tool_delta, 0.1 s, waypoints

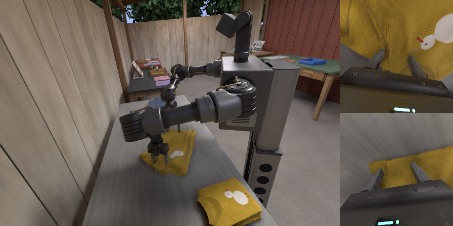R -34 665 1016, 0 100 0, 97 0 -26, 75. L -117 665 703, 0 100 0, 97 0 -26, 67. Base. Camera 680, -4 45 89, 100 9 0

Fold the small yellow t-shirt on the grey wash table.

R500502503500500499500 L500502503501500500499 B500500500
